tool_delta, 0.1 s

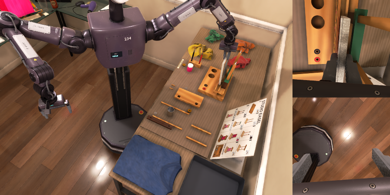R -436 906 574, 0 100 0, -95 0 -30, 110. L 602 935 1083, 17 98 -9, 85 -20 -49, 14. Base. Camera 2000, 3 80 61, 100 -3 0

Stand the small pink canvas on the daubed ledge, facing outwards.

R500500500500500500500 L500507505505500500498 B500500500
